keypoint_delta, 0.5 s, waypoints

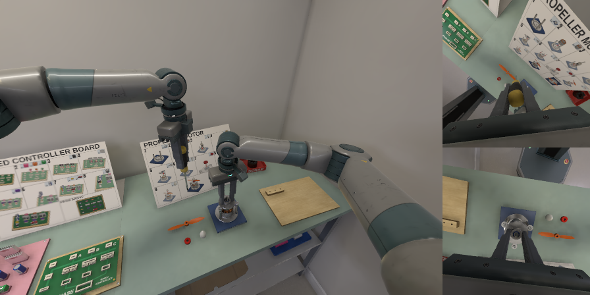R 22 562 448, 0 100 0, -93 0 -36, 31. L -132 380 459, 0 100 0, 27 0 96, 29. Base. Camera 667, 0 57 82, 100 0 0

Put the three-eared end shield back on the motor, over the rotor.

R500506500471500489529500512 L500500500497499490503499510 B500500500
